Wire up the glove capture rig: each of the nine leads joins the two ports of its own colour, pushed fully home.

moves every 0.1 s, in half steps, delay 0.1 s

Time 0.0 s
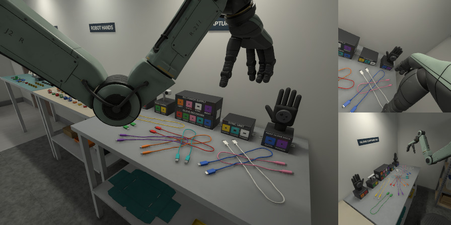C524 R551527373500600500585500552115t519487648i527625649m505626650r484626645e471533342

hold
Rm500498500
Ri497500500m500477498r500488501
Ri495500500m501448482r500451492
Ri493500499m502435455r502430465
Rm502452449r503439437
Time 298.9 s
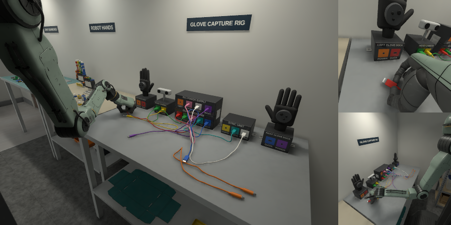C524 R432615514491593535596499527002t522539629i525568630m508554575r487552567e408577396

R501502501
hold
R500502503
hold
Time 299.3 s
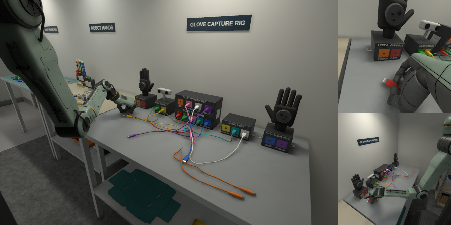C524 R432615514491593535596499527002t522540629i525568630m508554575r487552567e408577397

R500500500
hold
hold
hold
hold
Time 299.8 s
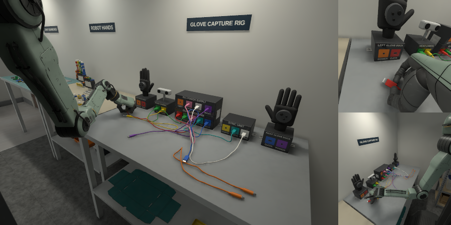C524 R432615514491593535596499527002t522540629i525568631m508554575r487552567e408577397

Rt503516491i502488494
Rt500502499i500499499
Rt500499500i499500500
Ri500501500
Rt500499500i500501500
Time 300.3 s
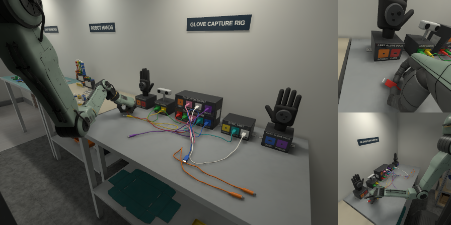C524 R432615514491593535596499527003t522539630i525568630m508554575r487552567e408577397

Rt500498500i500502500
Rt500495500i499505500
Rt500492500i498510499m500499506r500498505
Rt500493499i498511500m500499507r500499506
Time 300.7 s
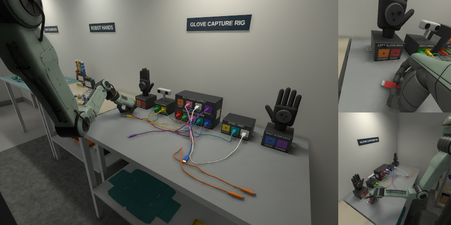C524 R432615514491593535596499527007t522537630i525571631m508554575r487552567e408577397

Rt500497499i498507500m500500507r500499506
Rt500500499m500500507r500499507
Rt500501500m500500507
Rt500501500r500499505
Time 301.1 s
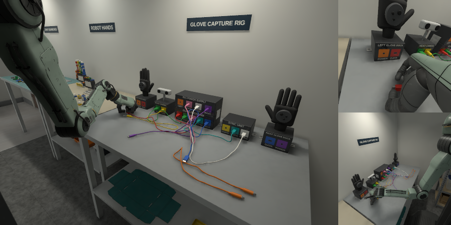C524 R432615514491593535596499527017t522531628i523581630m508553584r487550575e408577397

Rm500500503
hold
Rm500500501
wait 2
R500498500
R499490499
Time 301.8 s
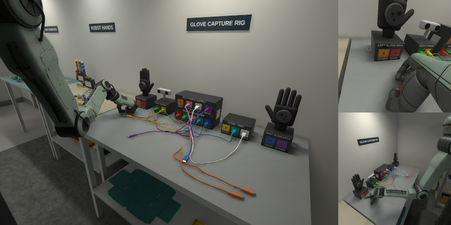C524 R432615514491593535596499527016t522532628i523581630m508553589r487549580e408577397

R500478497500498500500
R503472489500494500500
R510474475500490500500
R515482463500486500500
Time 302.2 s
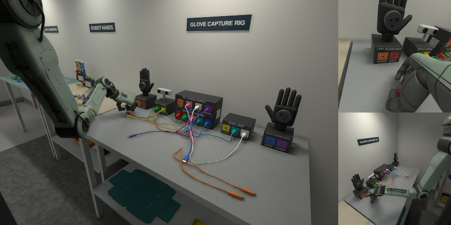C524 R432611512490593535595498530016t522532628i523581630m508553589r487549580e408577396

R520488453499482499500
R520492450499480499500
R520494450500480500500
R517496456500484500500
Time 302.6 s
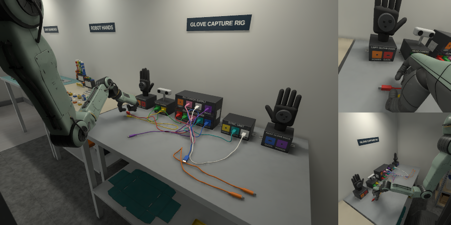C524 R436608502486593533590498543016t522532628i523581630m508553589r487549580e410580386

R512496468500488500500
R508498482
R505500493500498500500
hold
